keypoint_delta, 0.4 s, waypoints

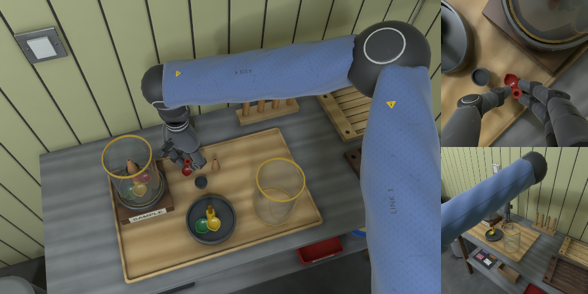R -105 942 537, 6 100 -4, -79 7 61, 12, tips 0 -17 177, 15 16 178, -15 19 179. Base. Camera 982, -1 85 53, 100 1 0

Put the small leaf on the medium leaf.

R501497500488501508507499494t500507497i500496500m500493498 B500500500
